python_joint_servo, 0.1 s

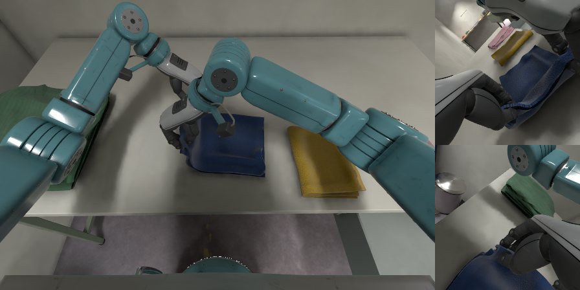R joints 70 10 -66 99 66 -77 -8, 426 76 892, 0 -7 -100, 8 99 -7, 0, tips 15 43 123, 26 52 124, 5 56 125. L joints 65 13 -34 70 73 -93 -58, 558 71 891, 0 -3 -100, 8 100 -3, 0, tips 17 -43 122, 22 -57 125, 4 -53 123. Torso joints 253. Base. Head 0 57. Camera 160 0 1294, 54 0 -84, 0 -100 0
right.servo_j([1.218, 0.183, -1.148, 1.728, 1.158, -1.350, -0.141])
right.gripper.move(0.000)
right.move_thumb(0.015, 0.043, 0.123)
right.move_index(0.026, 0.052, 0.124)
right.move_middle(0.005, 0.056, 0.125)
left.servo_j([1.129, 0.225, -0.598, 1.225, 1.271, -1.628, -1.019])
left.gripper.move(0.000)
left.move_thumb(0.017, -0.043, 0.122)
left.move_index(0.022, -0.057, 0.125)
left.move_middle(0.004, -0.053, 0.123)
torso.move(0.253)
base.move(0.000, 0.000, 0.000)
head.move(0.000, 0.998)

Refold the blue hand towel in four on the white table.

right.servo_j([1.215, 0.209, -1.132, 1.755, 1.169, -1.350, -0.140])
right.move_thumb(0.019, 0.069, 0.109)
right.move_index(0.019, 0.037, 0.116)
right.move_middle(0.005, 0.045, 0.120)
left.servo_j([1.153, 0.209, -0.621, 1.212, 1.274, -1.627, -1.007])
left.move_thumb(0.019, -0.068, 0.110)
left.move_index(0.020, -0.036, 0.115)
left.move_middle(0.005, -0.046, 0.120)
